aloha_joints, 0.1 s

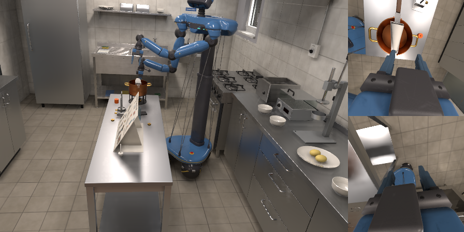R joints 35 3 105 0 -103 -5, 399 -434 83, 7 -4 -100, -50 -87 0, 66. L joints -43 59 60 -17 -112 97, 596 -182 355, 26 13 -96, 86 -49 16, 56. Torso joints 801. Base. Camera 1791 1883 962, -57 -70 -42, -79 60 7
[-0.748, 1.030, 1.040, -0.293, -1.950, 1.693, 0.59, 0.602, 0.049, 1.830, 0.004, -1.800, -0.083, 0.71, 0.801, 0.000, 0.000, 0.000]

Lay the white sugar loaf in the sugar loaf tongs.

done
